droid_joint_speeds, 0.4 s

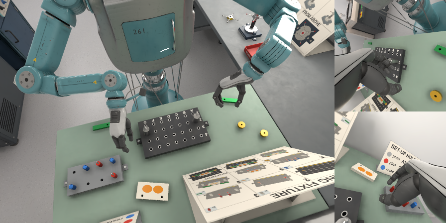R joints 52 43 -72 126 0 -92 97, 496 -177 106, 34 6 -94, 88 -38 30, 20, tips 16 22 125, 16 71 126, 6 44 74. L joints 59 56 -53 110 93 -75 -83, 455 214 140, 41 -2 -91, 47 86 19, 38, tips 15 -20 125, 23 -74 125, 6 -73 125. Torso joints 306. Base. Camera 759 -77 719, -50 9 -86, 25 97 -4

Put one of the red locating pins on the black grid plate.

[-0.05, 0.19, 0.33, -0.27, 0.35, 0.39, 0.21, 0.79, 0.000, 0.000, 0.000, 0.000, 0.000, 0.000, 0.000, 0.000, 0.000, -0.18, 0.43, 0.23, -0.01, 0.14, 0.30, 0.19, 0.60, 0.000, 0.000, 0.000, 0.000, 0.000, 0.000, 0.000, 0.000, 0.000, 0.000, 0.000, 0.000, 0.000]
